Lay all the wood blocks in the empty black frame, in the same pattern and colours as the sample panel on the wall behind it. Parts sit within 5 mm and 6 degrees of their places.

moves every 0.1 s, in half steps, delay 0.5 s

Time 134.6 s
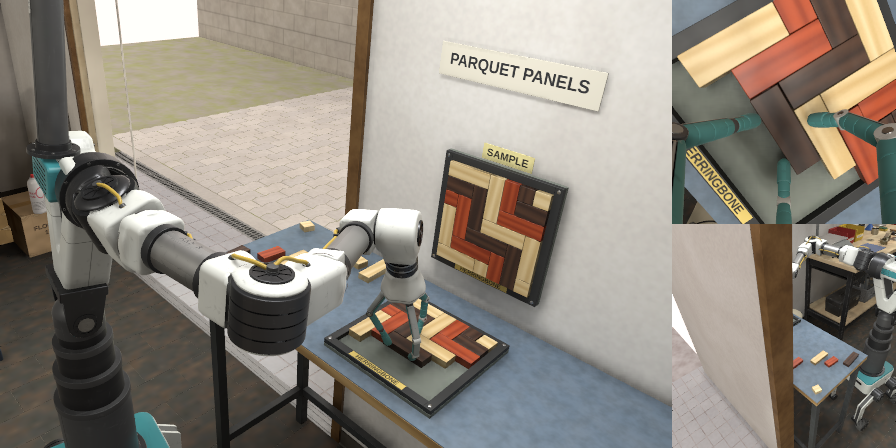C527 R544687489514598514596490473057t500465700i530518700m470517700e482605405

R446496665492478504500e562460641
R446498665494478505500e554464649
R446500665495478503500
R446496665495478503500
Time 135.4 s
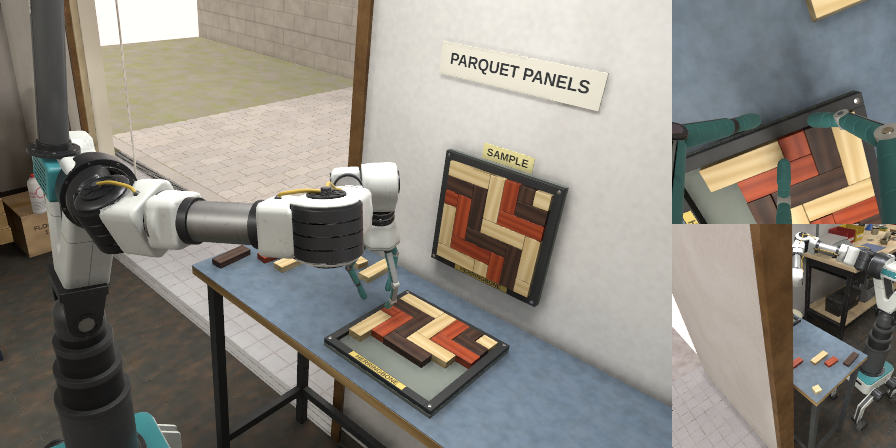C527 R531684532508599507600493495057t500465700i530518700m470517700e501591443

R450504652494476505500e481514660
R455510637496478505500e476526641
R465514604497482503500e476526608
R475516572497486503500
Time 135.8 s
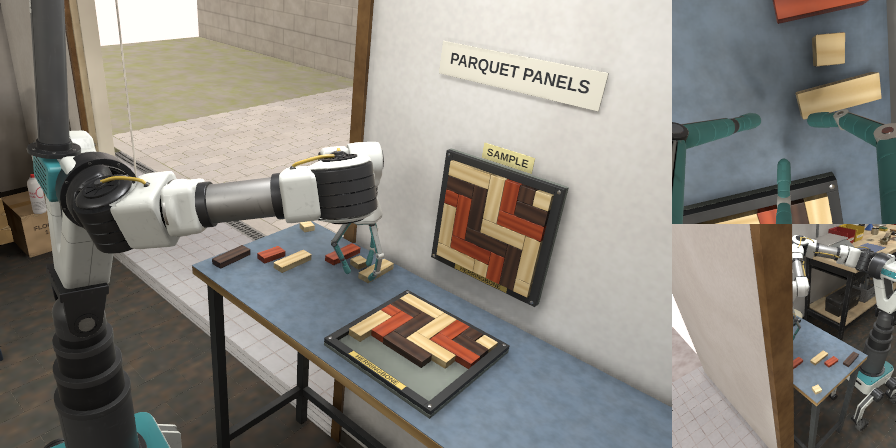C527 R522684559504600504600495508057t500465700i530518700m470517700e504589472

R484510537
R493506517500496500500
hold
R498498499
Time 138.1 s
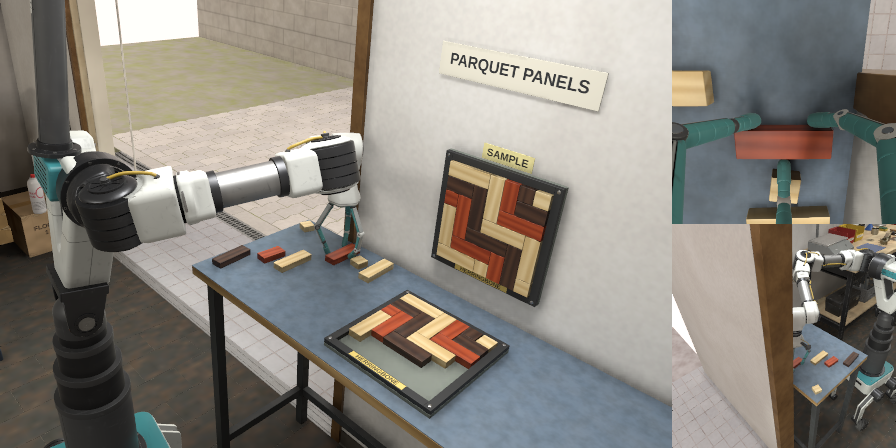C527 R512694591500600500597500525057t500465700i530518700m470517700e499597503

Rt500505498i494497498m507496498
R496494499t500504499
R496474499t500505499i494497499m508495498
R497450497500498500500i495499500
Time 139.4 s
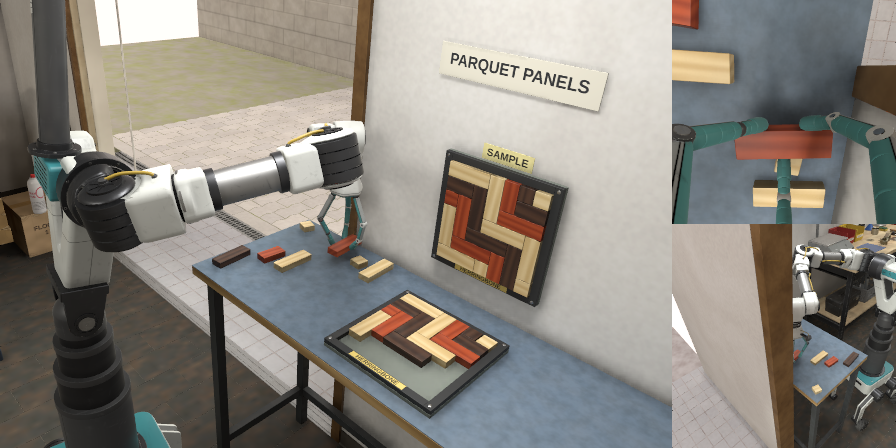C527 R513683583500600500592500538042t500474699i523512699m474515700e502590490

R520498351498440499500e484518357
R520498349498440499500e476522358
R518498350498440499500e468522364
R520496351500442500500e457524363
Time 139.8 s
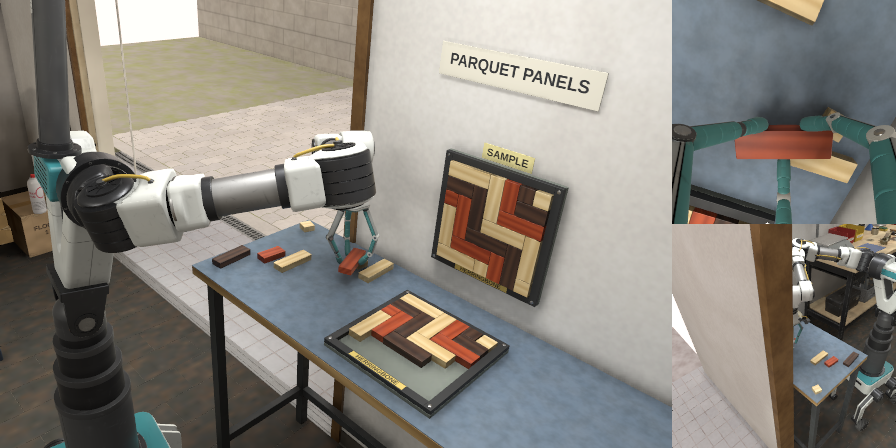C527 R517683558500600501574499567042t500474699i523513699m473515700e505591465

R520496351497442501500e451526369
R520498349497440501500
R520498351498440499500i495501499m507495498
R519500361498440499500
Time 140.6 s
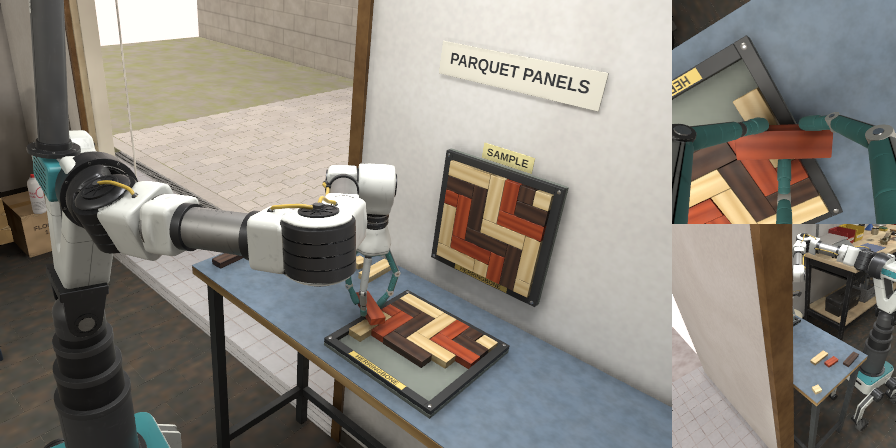C527 R525683507500600500514500599041t500475699i523512699m474515700e492599418

hold
hold
hold
hold
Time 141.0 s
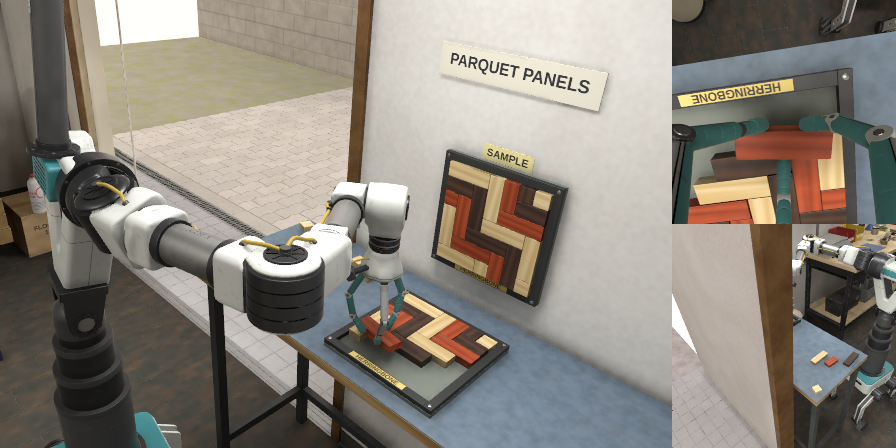C527 R528684487500600500483499598041t500475699i522512699m473515700e483604406

R496504501500502500500
R496514501
R493522502
R493524502500502500500
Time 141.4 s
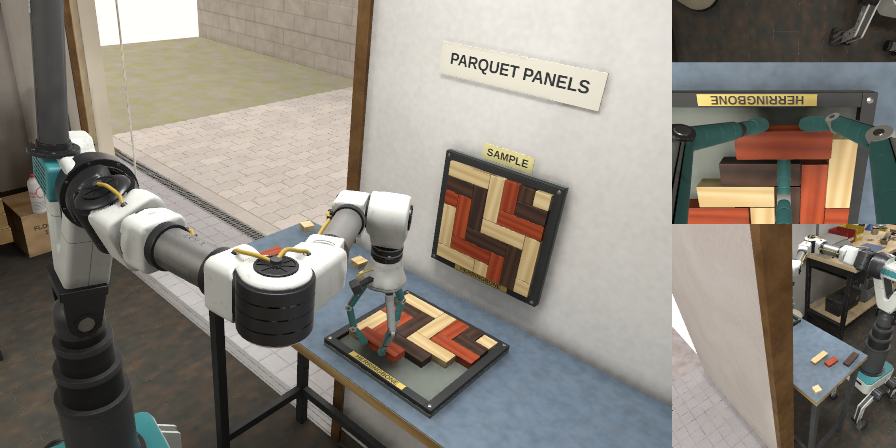C527 R529686484500600500474500597041t500475699i522512699m473515700e483605405

R492520504
R494514506
hold
hold
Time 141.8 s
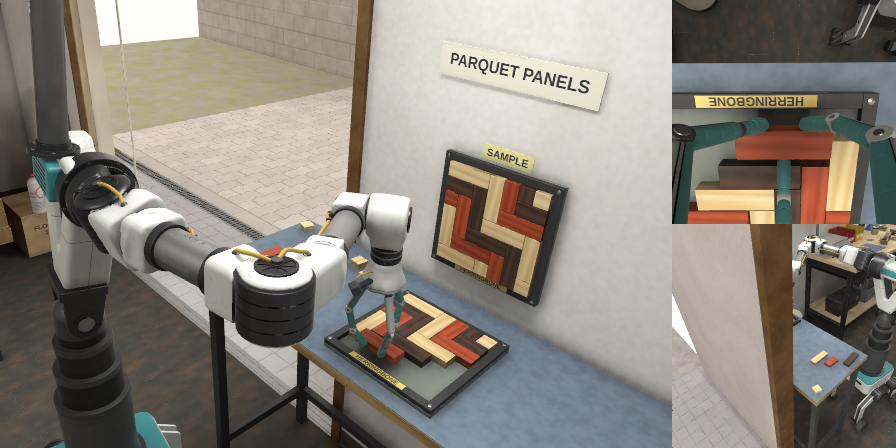C527 R529688484500600500475500597041t500475699i522512699m473515700e483605405

R496498501
hold
hold
hold
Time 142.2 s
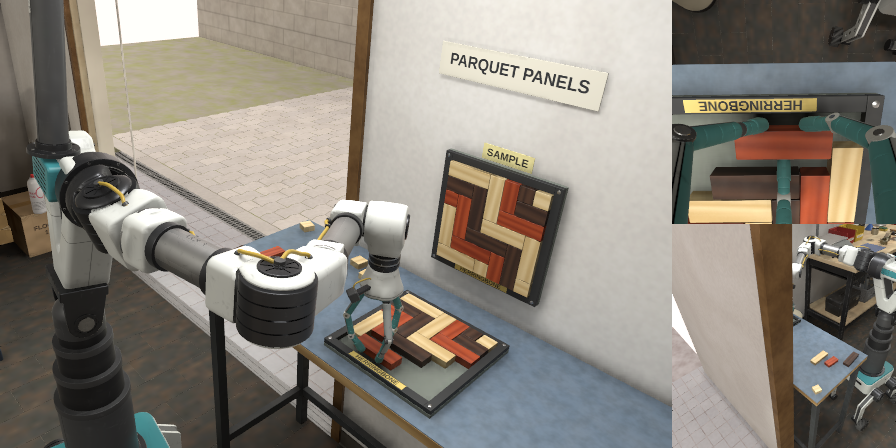C527 R528691485500600500476500597041t500475699i522512699m473515700e483606406

Rt500501500i498501500m504497499
R497498501t500499500i500500501m500500501
Ri501501500m499500500
R498498499503500497500t500498500i502501500m499501500
R495496496512498487500t500498500m498501499
R493492496522498478500t500497500i503502500
R497490501525498474500t500494500i505504500m497502500
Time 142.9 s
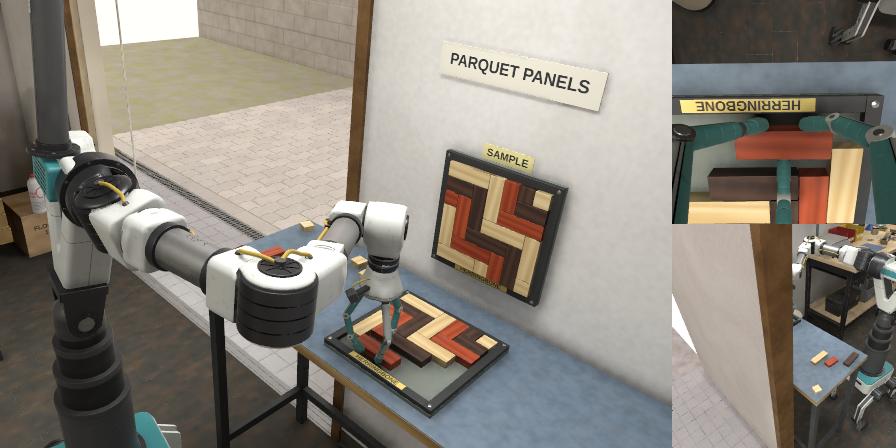C527 R528691485500600500476500597042t500474699i522513699m473515700e483606405

R506490508522498476500i505503500m499501500
R514492517516498484500t500496501
R517494520
R514496517i501501500
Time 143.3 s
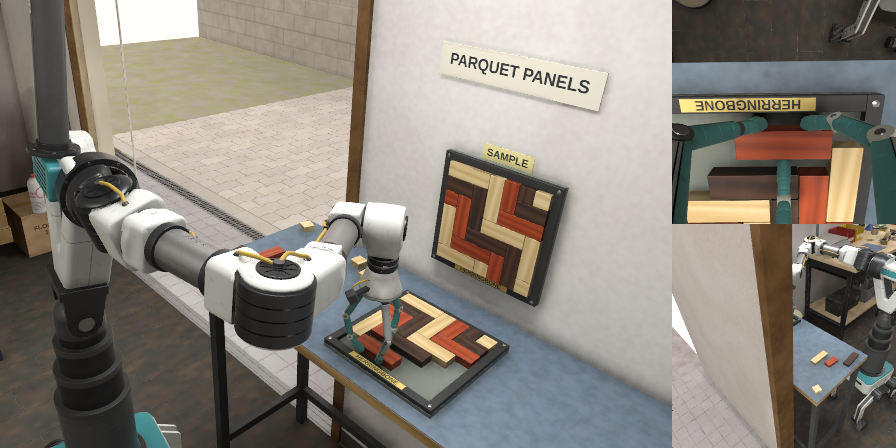C527 R528691485502600502475499597046t500472699i524513699m471516700e482606404

R508494513500500500500
R502482507497500503500
R500468506494500506500
R500464521492496506500
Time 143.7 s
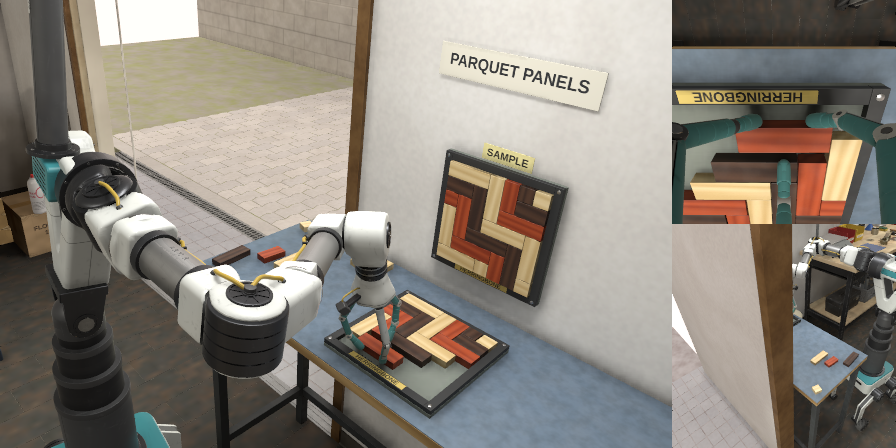C527 R530690487515598515473489596056t500466699i530517699m469518700e474610396

R501470544492492504500
R501480584493484502500e562462568
R501488618493478502500e577452600
R501494643492474504500e586446626
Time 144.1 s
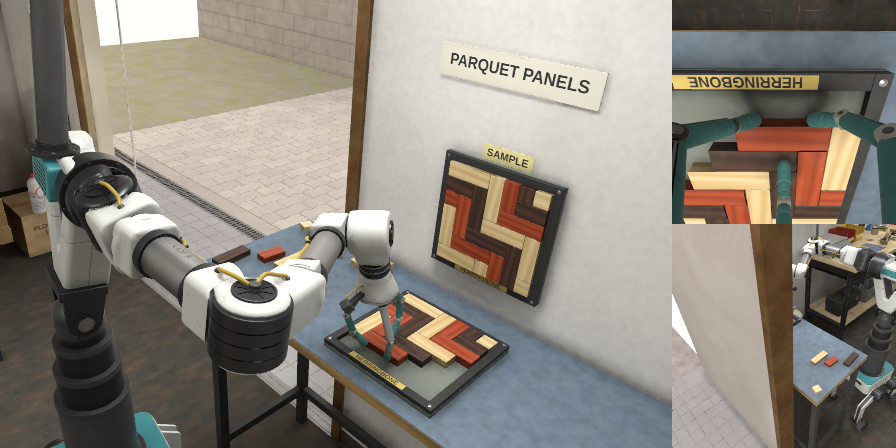C527 R532689489515598516473489596057t500465700i530517699m469518700e476609398

R500496653492474504500
R501498656492472504500
R501496656493472502500
R501496656493472502500e551474657
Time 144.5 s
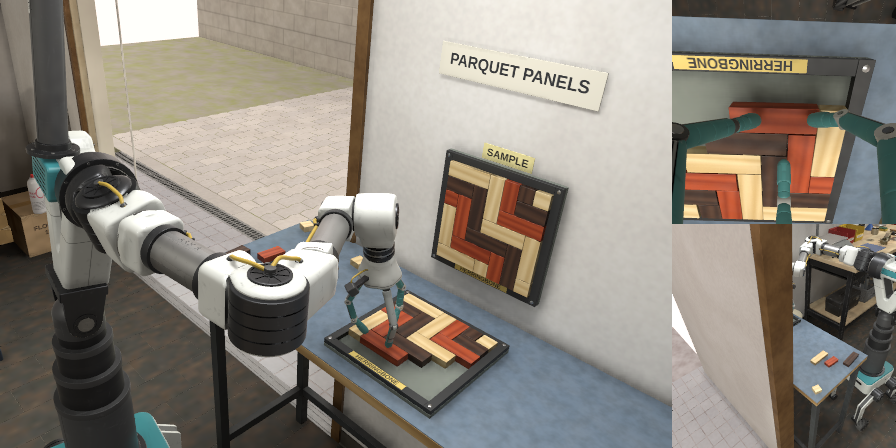C527 R532685497512599512468492594057t500465700i530517699m469518700e486603409

R499496655492474504500
R501496656492474504500
R500498653494472505500
R501504643494472505500e507506655
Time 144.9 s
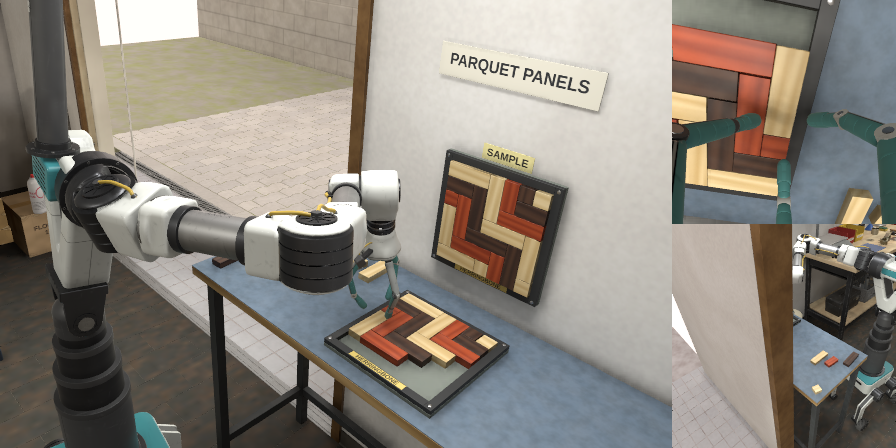C527 R533684522507599508454496589057t500465700i530517699m469518700e499596434

R499508628494474505500
R498512598494478505500
R497514568497482503500
R499510535
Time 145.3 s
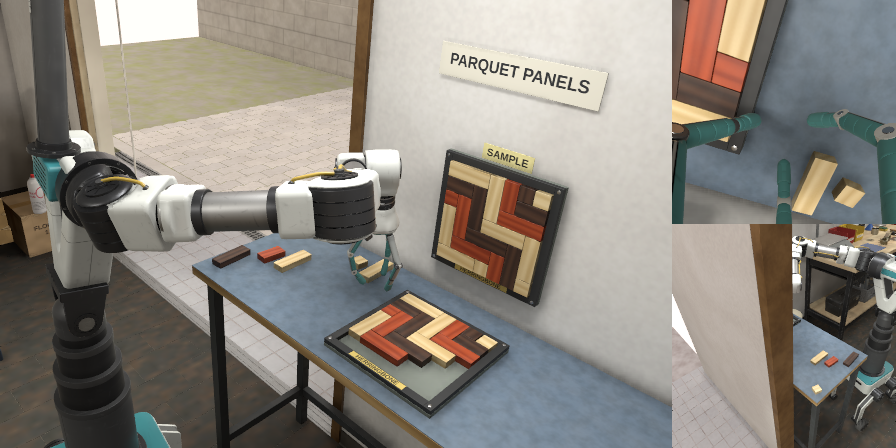C527 R533684548504600504440499580057t500465700i530517699m469518700e505593462

hold
hold
hold
hold
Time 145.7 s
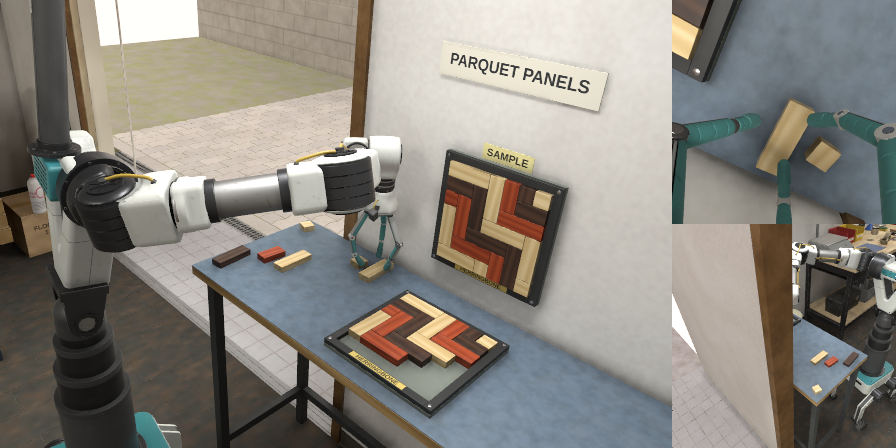C527 R533686568500600500429500571057t500465700i530517699m469518700e504595483

hold
hold
hold
R496498499
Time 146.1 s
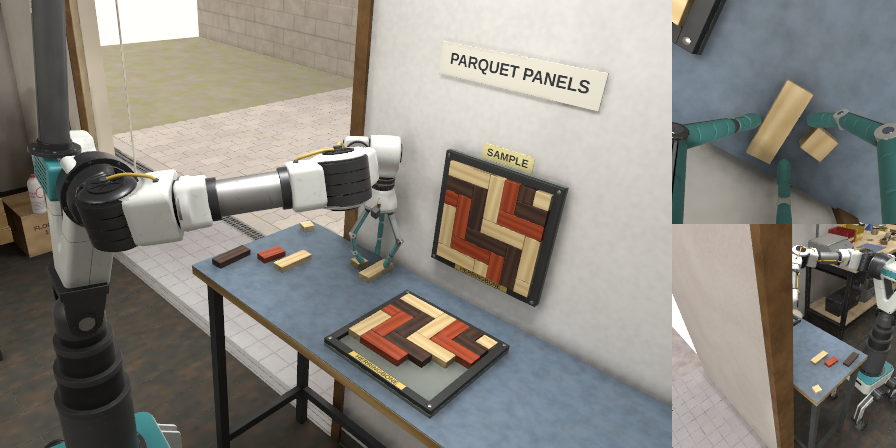C527 R533687571500600501427499568057t500465700i530517699m469518700e504596485

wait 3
R498512499498500499500m501500500
R496528499
R496534499
R498528499
hold
hold
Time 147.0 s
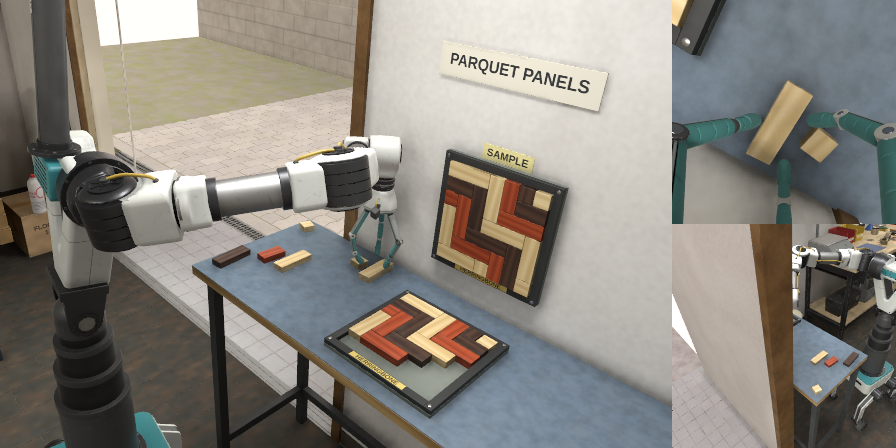C527 R533688571500600501427499568057t500465700i530517699m469518700e504596485

R496500501
hold
hold
hold
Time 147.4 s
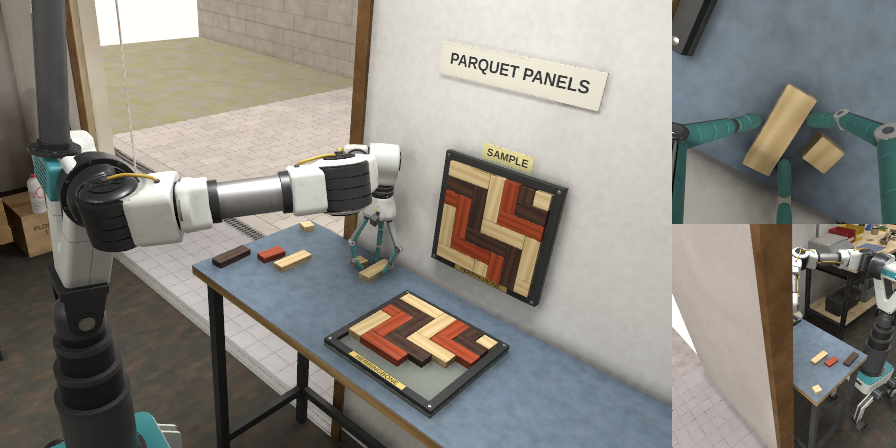C527 R533693571500600500427500568057t500465700i530517699m470518700e505599486

Rt500506500i496498501m505497500
hold
Rt500506500i496498500m505497500
Rt500501500m501499500
Rt500505498i494496498m506496498
Rt500506498
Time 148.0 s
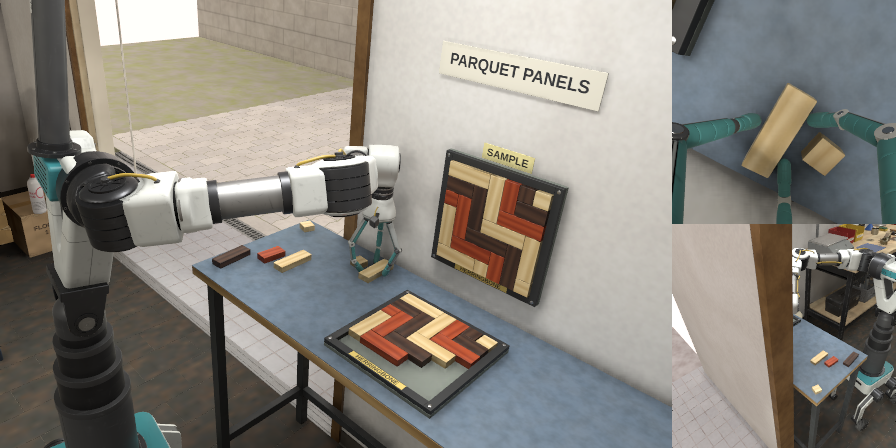C527 R533693571500600500427500568054t500467700i530517699m471517700e505599486

R498484499t500507499i495496499m506495499
R498460499t500506499m503495499e498482499
R497442491500506500500i498496499e498470487
R494438473500518500500m502495499
R490450440500536500500
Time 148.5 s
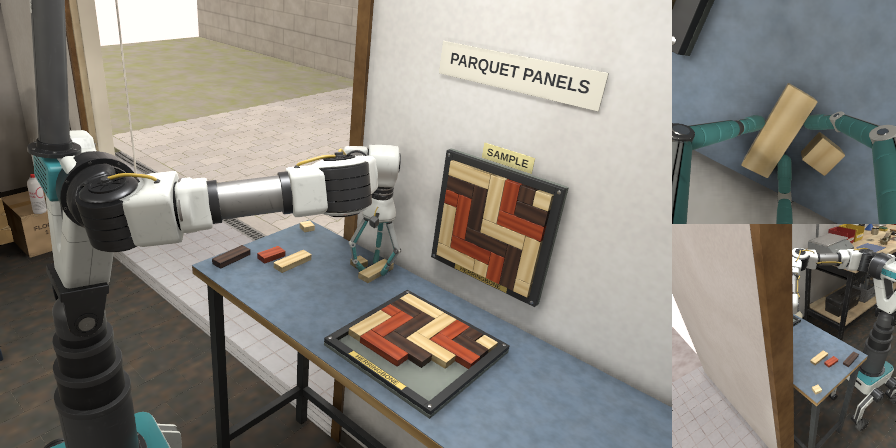C527 R533693571500600500427500568044t500471699i525515699m476515699e505599486

R485468401500556500500
R482486371500570500500i499495500m501495499e502484373
R479494355500576500500e495488358
R477496352500578500500e486492357
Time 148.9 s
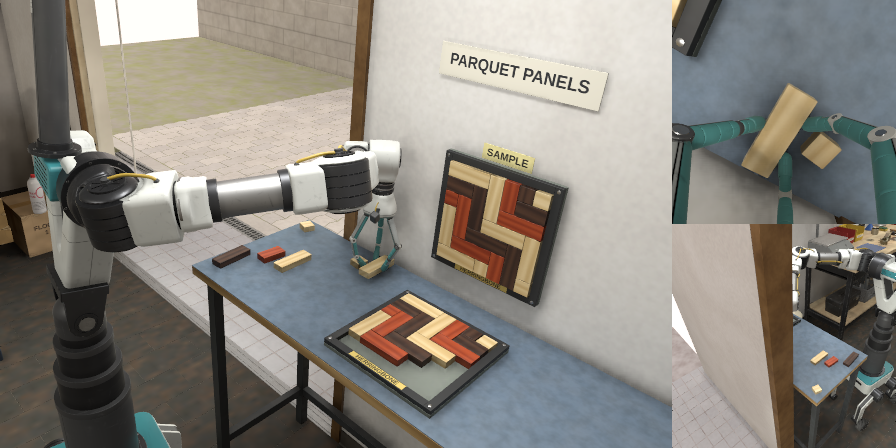C527 R533688570500600500428500570042t500471699i523515699m478515699e504595483

R477498352499578502500e479502359
R476498352499578502500e471510359
R477498352497578501500e464516361
R477496352497578501500e455524362
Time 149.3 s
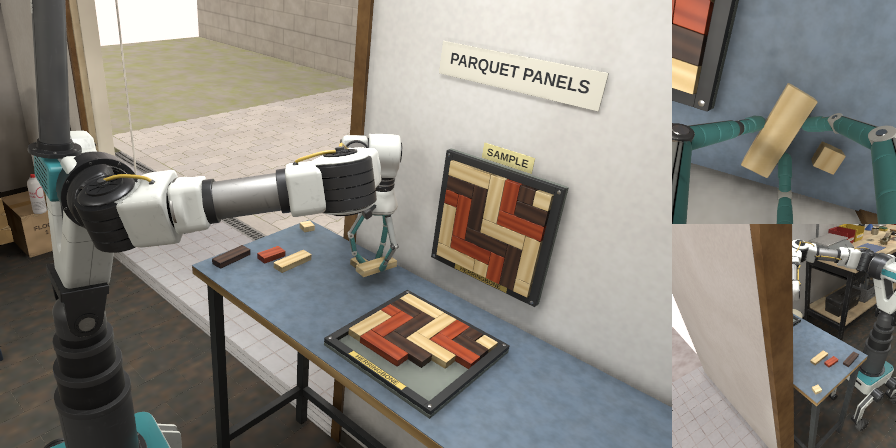C527 R532683557500600500449500586043t500471699i523515699m478514699e505592470

R476498352497578501500e447532364
R478498357499580502500e440538370
R479502367500580500500e438542384
R484506392498572499500e445540407
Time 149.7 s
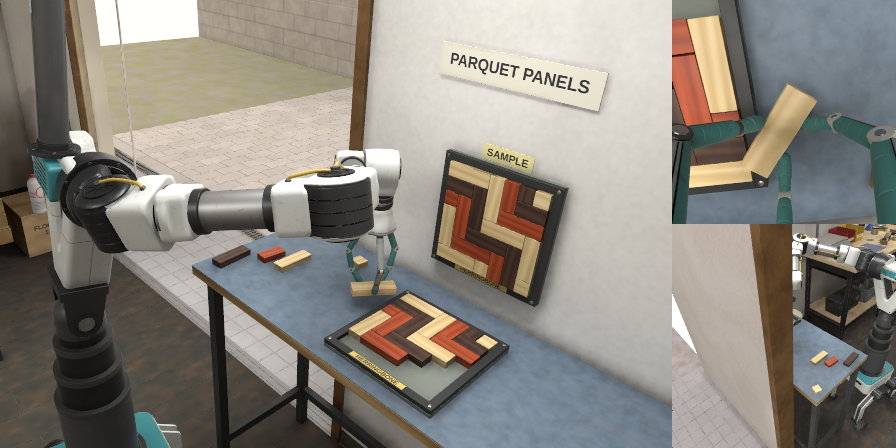C527 R528683529500600501497499600043t500471700i524514699m477514699e500592439

R487510422498558499500e459532437
R492510453497540501500e474520462
R495506477499522502500
hold
